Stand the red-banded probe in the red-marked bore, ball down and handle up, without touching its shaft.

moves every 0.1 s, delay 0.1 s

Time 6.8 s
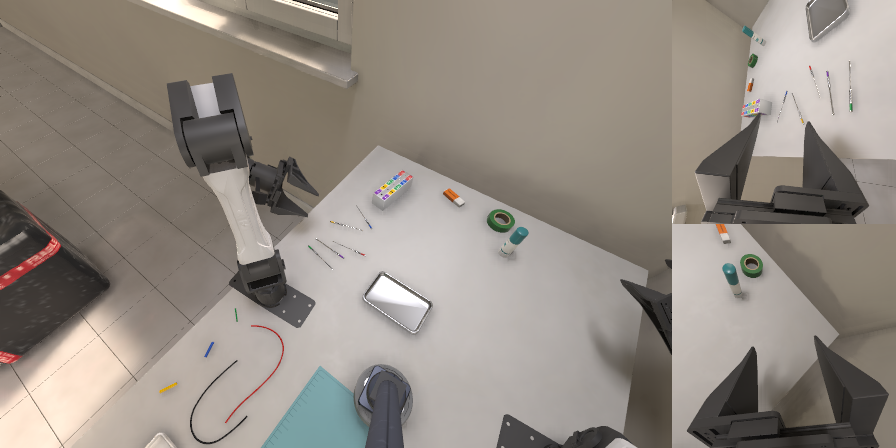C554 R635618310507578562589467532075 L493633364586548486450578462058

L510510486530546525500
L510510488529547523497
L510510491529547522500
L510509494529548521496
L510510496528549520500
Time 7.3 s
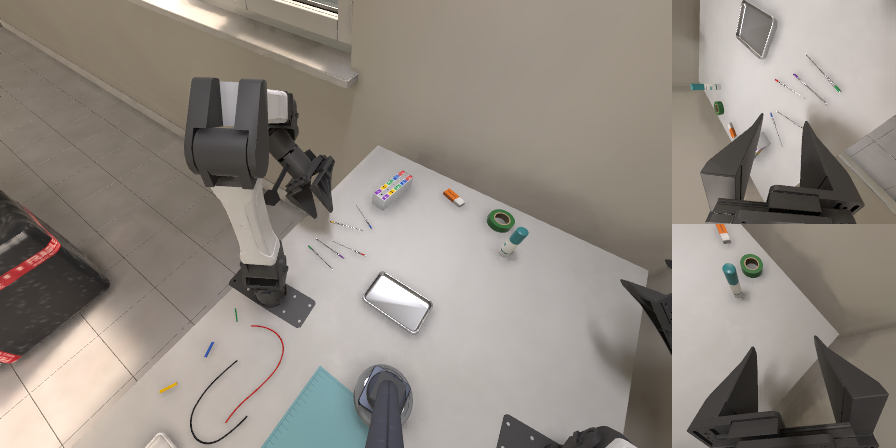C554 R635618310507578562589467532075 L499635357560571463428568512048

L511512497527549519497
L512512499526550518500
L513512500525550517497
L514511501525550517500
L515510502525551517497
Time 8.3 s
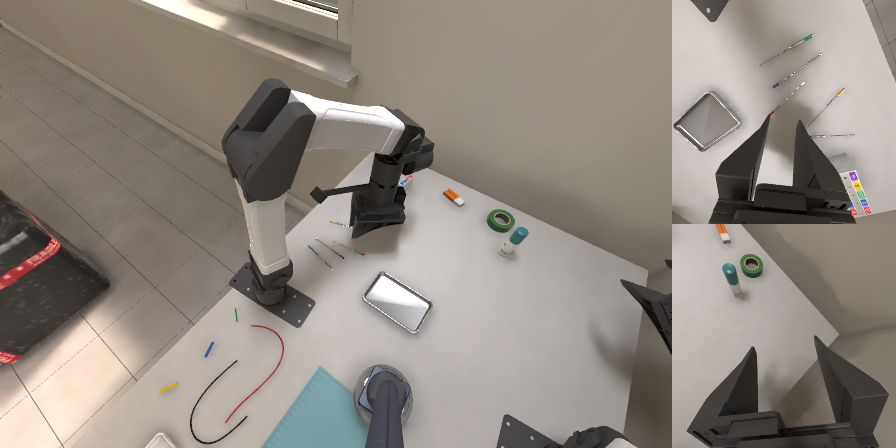C554 R635618310507578562589467532075 L512642347480597484494515599032

L522510500521547518500
L519510499519542517500
L515510497515535516500
L510508499511525512500
L508505500508517509500
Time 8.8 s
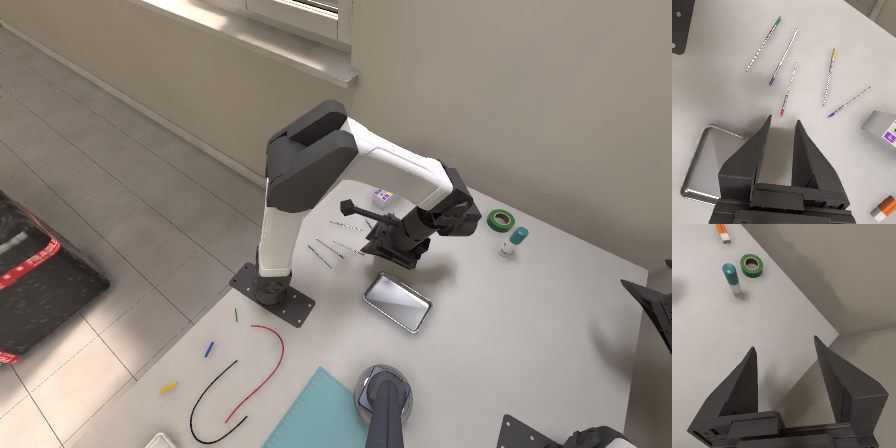C554 R635618310507578562589467532075 L517646343462592513537502593032

L505503501505511506500
hold
L504501502502505502500
hold
L503500502
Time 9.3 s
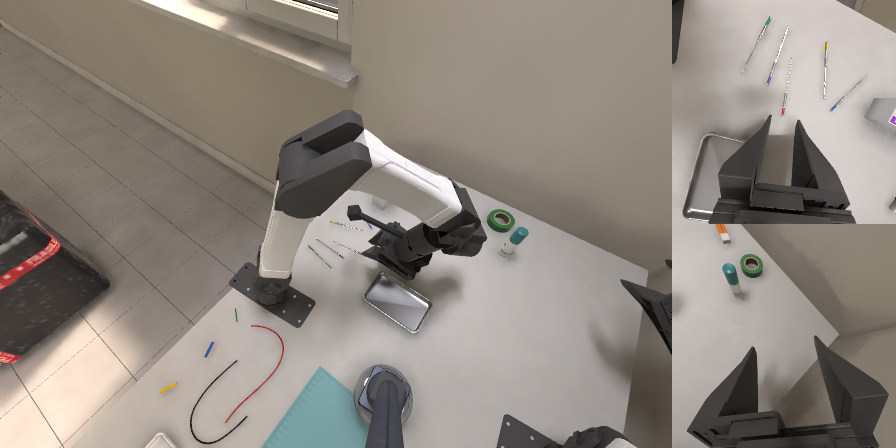C554 R635618310507578562589467532075 L518647343459589520545500589032

hold
L502500502500502501500
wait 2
L499503502499500499485
L495508503498499498500
L491516505497498499500
L487525507496497501500
L486530508495497504500
L490532507495498505500
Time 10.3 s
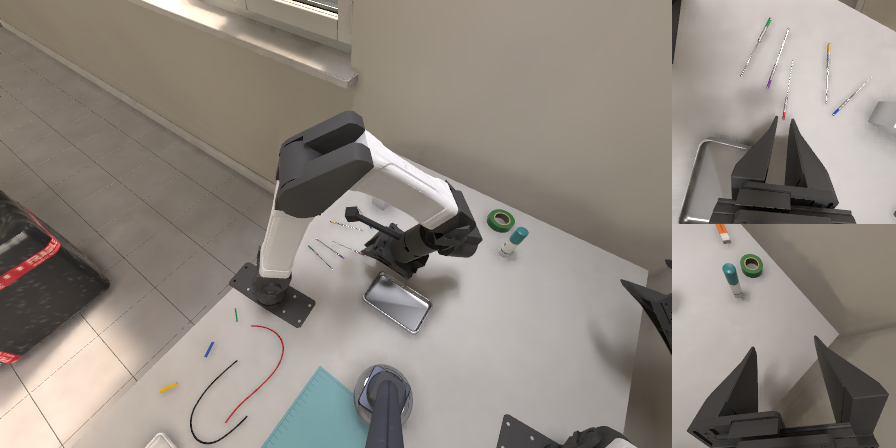C554 R635618310507578562589467532075 L516650344457588519544502590017

L497528504
L502522502496500503500
L505514501
L506508501498500499500
hold
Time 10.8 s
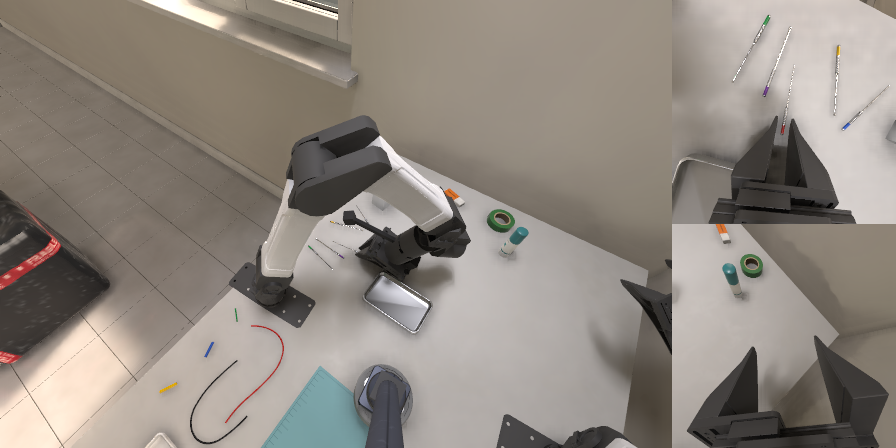C554 R635618310507578562589467532075 L514657345453587516542506591017

hold
L506507501498500499483
hold
L506507502
hold
hold
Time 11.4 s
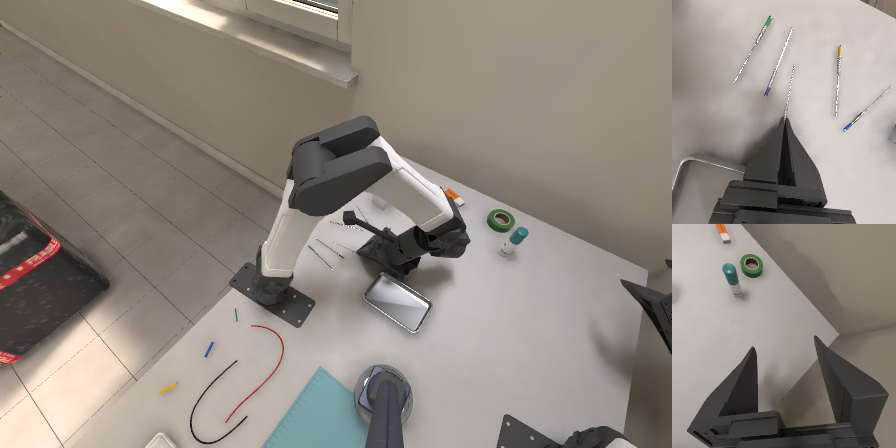C554 R635618310507578562589467532075 L514657345453587515542507591002

hold
L506502501499496493500
L505496501499492487500
L508488504499486478500
L511478508500482468500
L515469514501478460500
L518464518502476455500
L520463523502475453500
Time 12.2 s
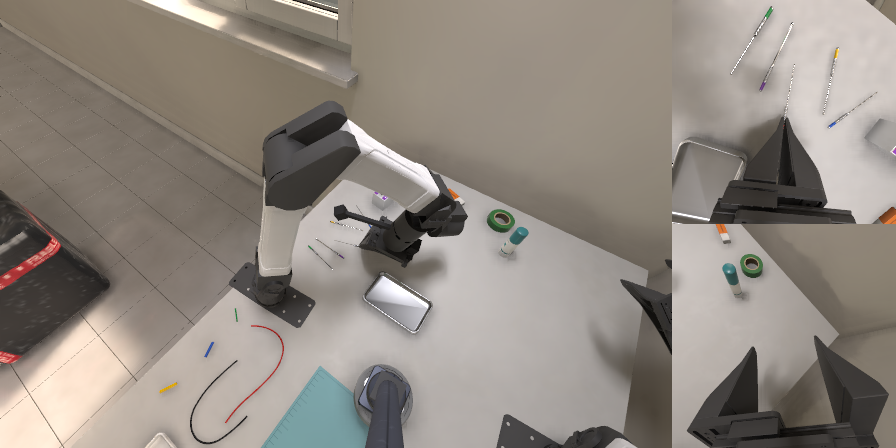C554 R635618310507578562589467532075 L516651348476597510528498596002

L521463527502475453500
L524462531502477454500
L528460536502479455500
L535456543503481455500
L542454548503484456500
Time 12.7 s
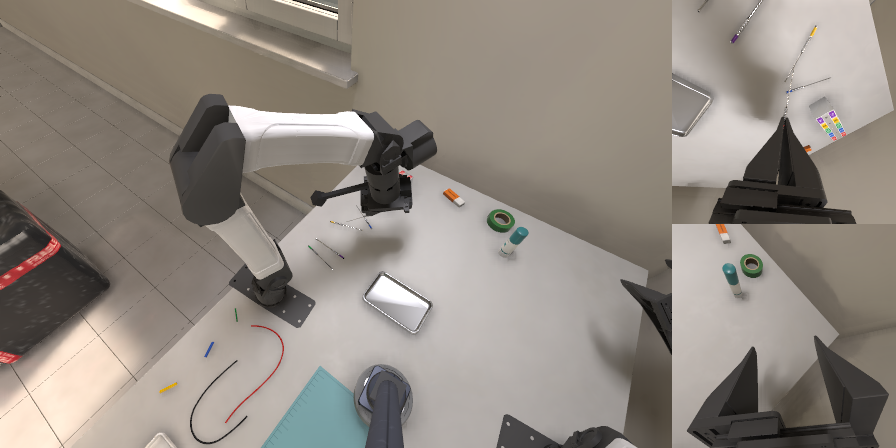C554 R635618310507578562589467532075 L522636360525596515494486599002

L548459553502488457500
L555462559501491458500
L561461565501495458500
L565463569501498458500
L562471570500502459500
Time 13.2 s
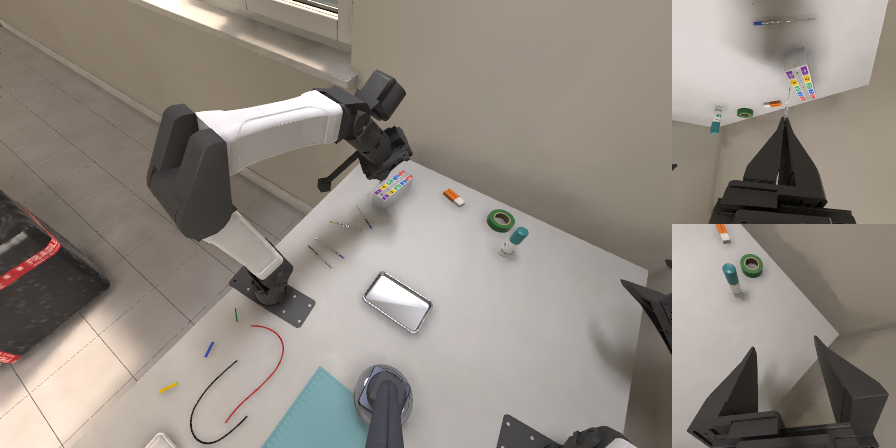C554 R635618310507578562589467532075 L531627375556580523474491596002

L555478566499504462500
L542489555498505468500
L530499541496505475500
L520504526496504482500
L512506516496503488500
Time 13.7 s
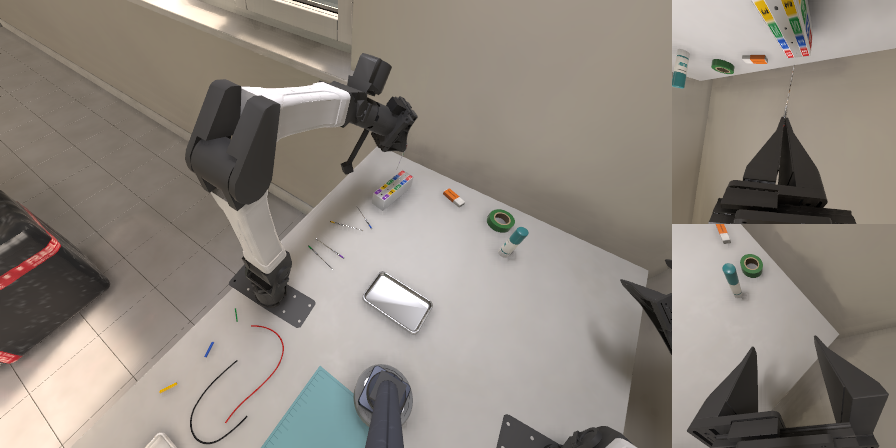C554 R635618310507578562589467532075 L546626398580556520473505596003

L508503509
L505502505498501495500
hold
hold
L505505500498501498500
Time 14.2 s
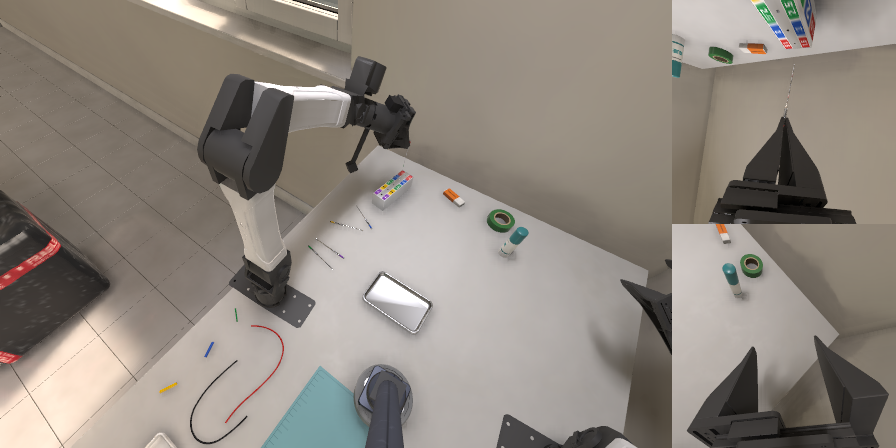C554 R635618310507578562589467532075 L548626400585550518475508597003

L508506498
L509510496497502498500
L509514495
L510518496
L512522495496501497500
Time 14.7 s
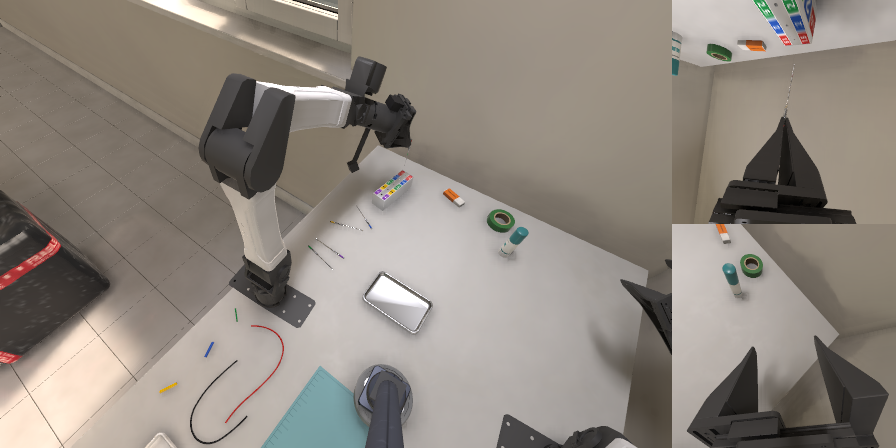C554 R635618310507578562589467532075 L549626400585549518476507597003

L512526494
L509528494495501497500
L504524496495501498500
L500518499496500499500
L498513500
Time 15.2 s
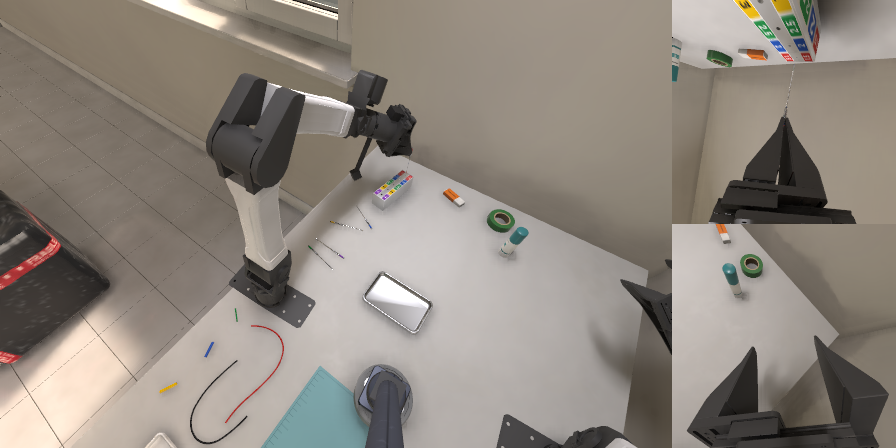C554 R635618310507578562589467532075 L551633400586549516476510596003

L498511500
L499511499497500499500
hold
hold
hold
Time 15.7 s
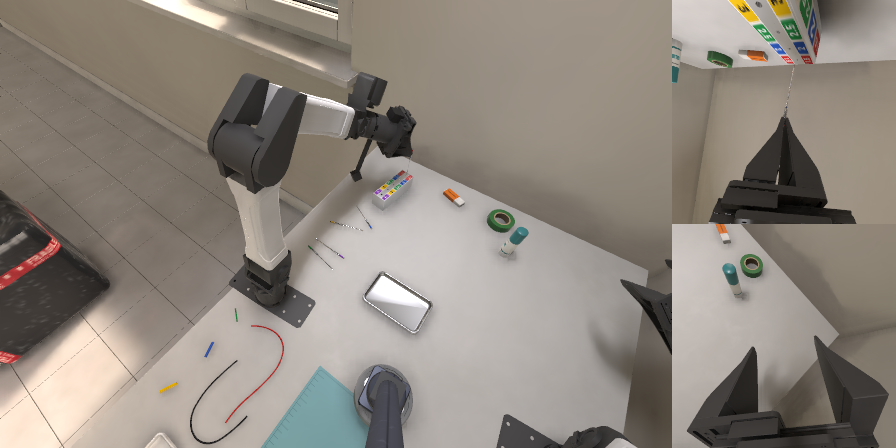C554 R635618310507578562589467532075 L551633400586548517476510596003

L498512501497499501500
L497513503498498503500
L497513504499498503500
L497511504
hold
hold
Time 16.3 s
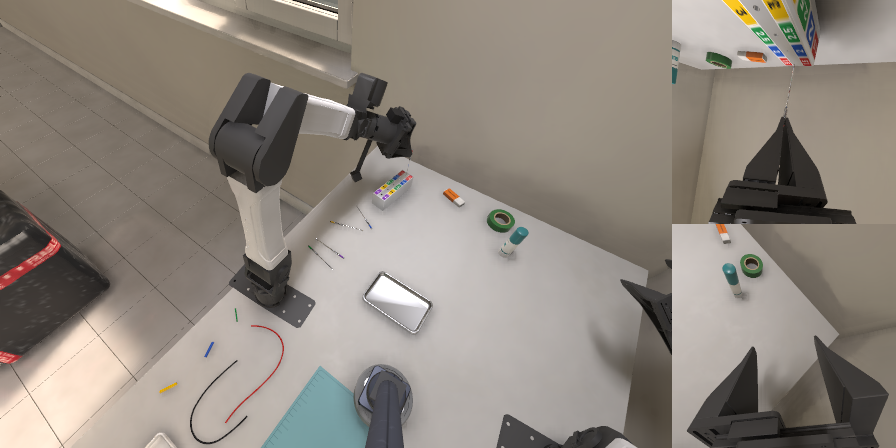C554 R635618310507578562589467532075 L551634401586549517475510596003

L498508503499498502500
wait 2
L496504498501500501500
L495501495502502501500
L495500495503502500500
hold
L496498496
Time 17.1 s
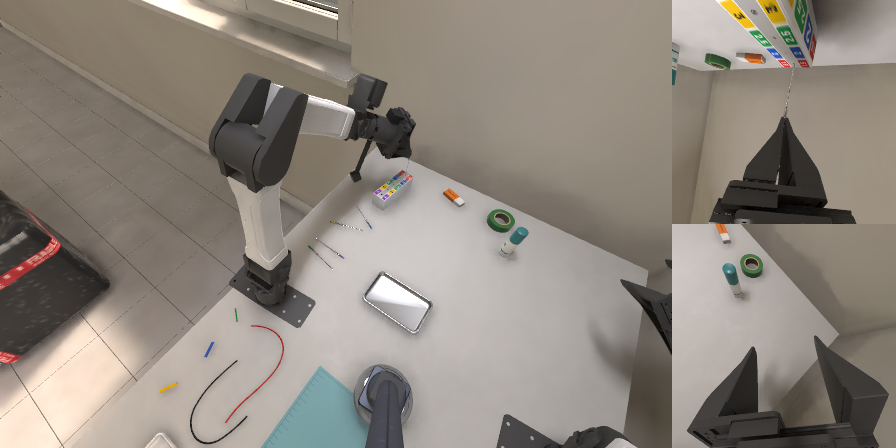C554 R635618310507578562589467532075 L550634401585549517475509596003

hold
hold
L498506497498500501500
L499513498495499502500
L499515498
hold
L499515498495499502500
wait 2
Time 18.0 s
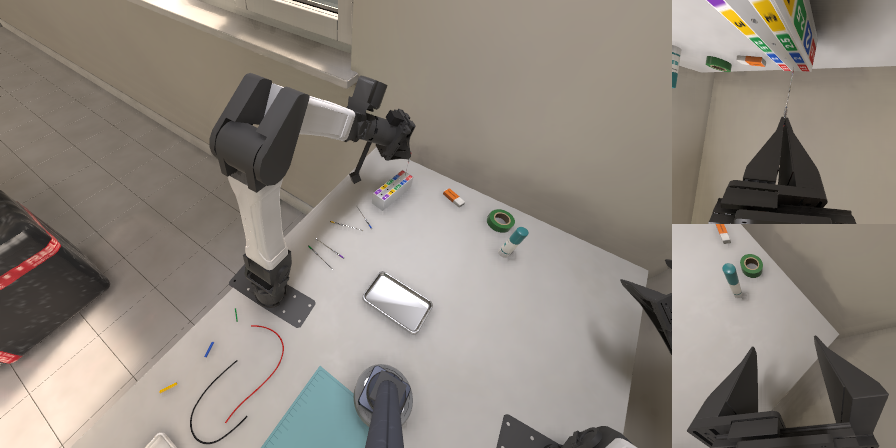C554 R635618310507578562589467532075 L550635400585549517475510596003

hold
L498513499497498502500
L498515500498498502500
L499517500499498502500
L500518499500499502500
L501520499501500502500
L502522498501501502500
L502525498
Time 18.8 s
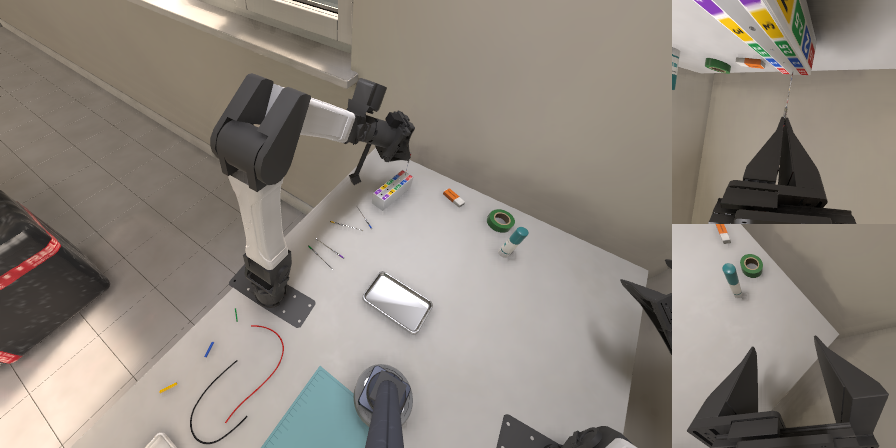C554 R635618310507578562589467532075 L551637400585549517475509597003

L502527498501501502500
L501527498
L500525498
L500522497501501502500
L500519497500501502500
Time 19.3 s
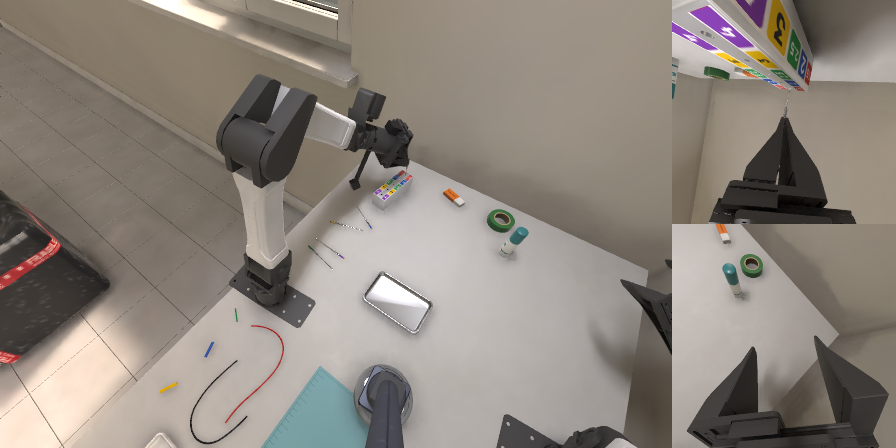C554 R635618310507578562589467532075 L551642400585550517476509597003

hold
L500515497
hold
hold
L500514497500500503525
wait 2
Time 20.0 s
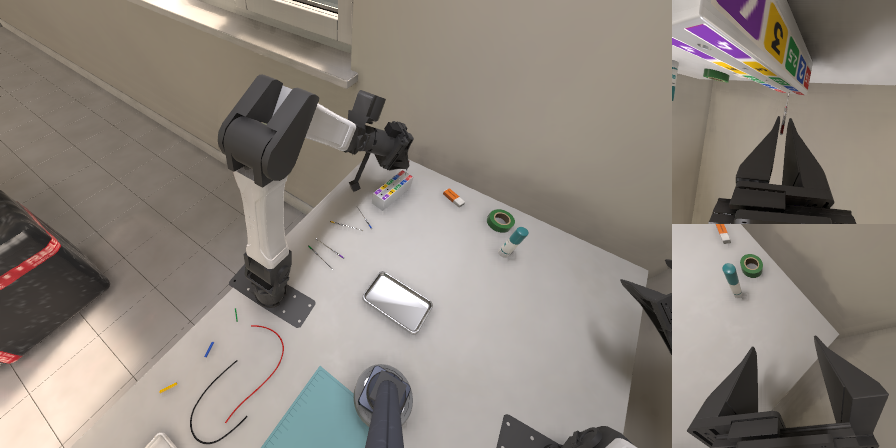C554 R635618310507578562589467532075 L551643400585550517475508597028

hold
L500510497500501502500
L500504497501501501500
L501491498504501499500
L501474500508501496500
L502457500512501493500
L502439499516501491500
L500428498519501489500
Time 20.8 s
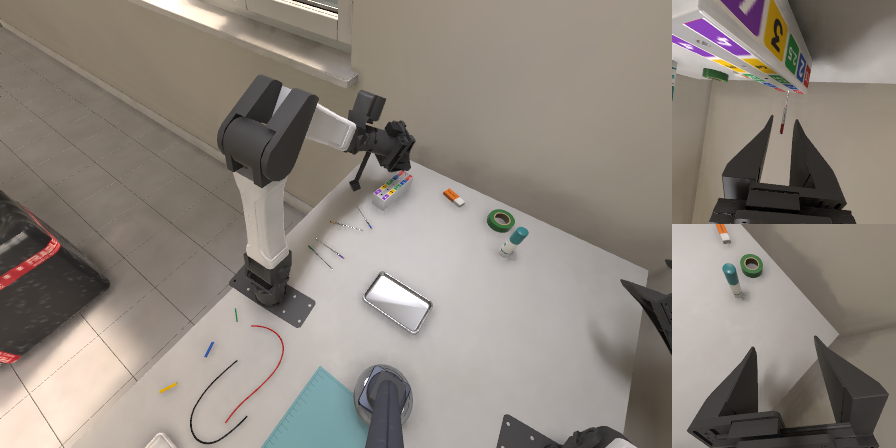C554 R635618310507578562589467532075 L551640400586548519475506597028

L498427495520501488500
L495432492520500488500
L492441489519500489500
L490450487516500490500
L490461488513500492500
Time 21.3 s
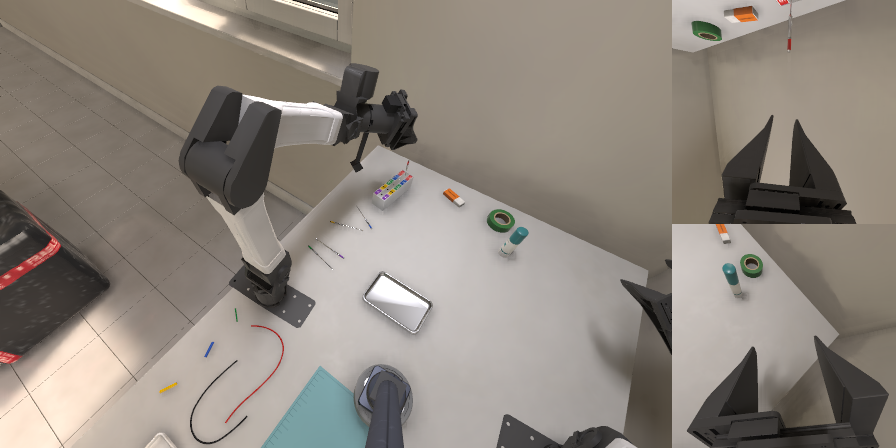C554 R635618310507578562589467532075 L550616398591530527475489596028

L492472491509500494500
L494484493
L496493496503501498500
hold
hold
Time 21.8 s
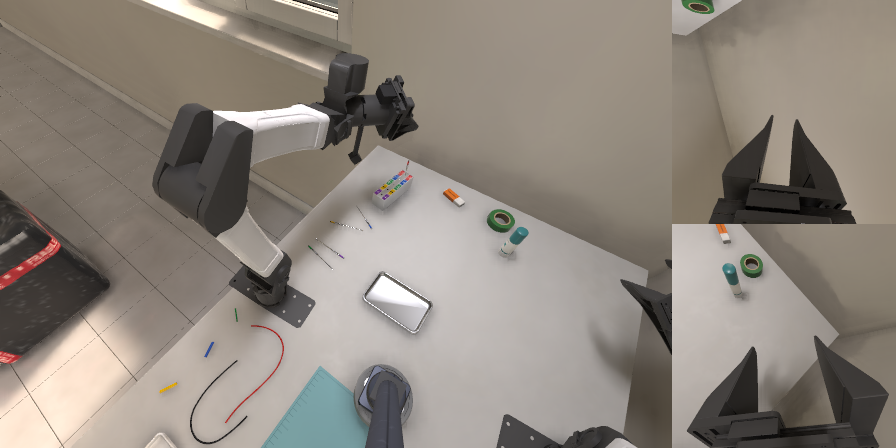C554 R635618310507578562589467532075 L548607396593523530474482595028

L498499497
hold
hold
hold
hold
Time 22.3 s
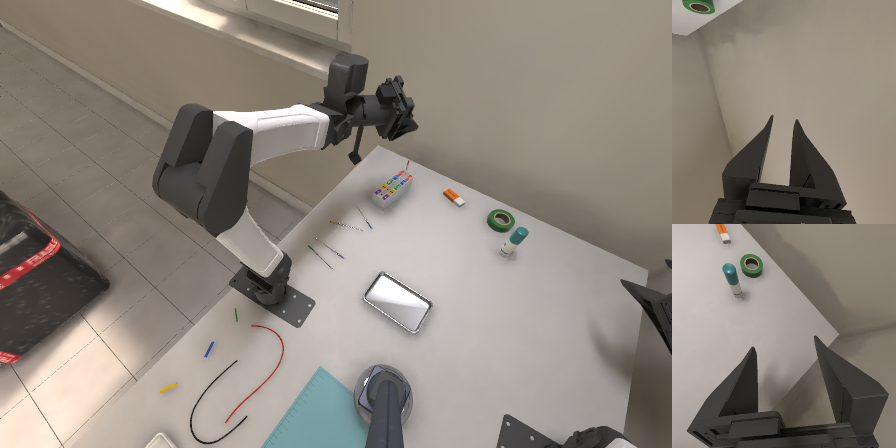C554 R635618310507578562589467532075 L548607396593523530474482595028

hold
hold
hold
hold
hold
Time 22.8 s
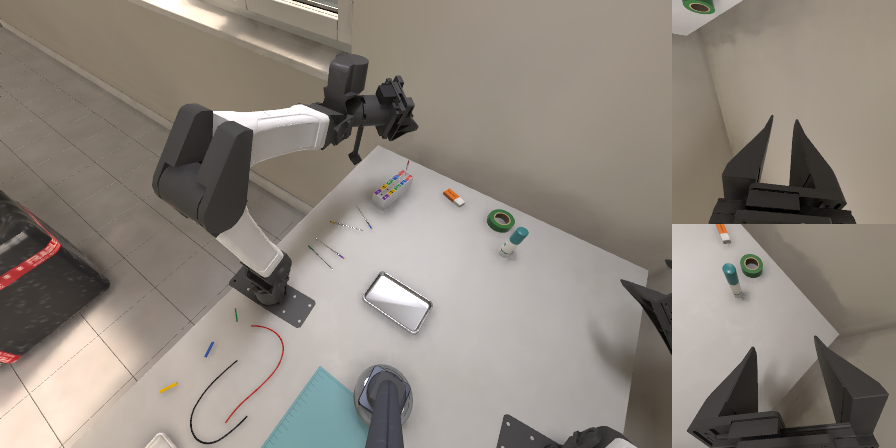C554 R635618310507578562589467532075 L548607396593523530474482595028

done
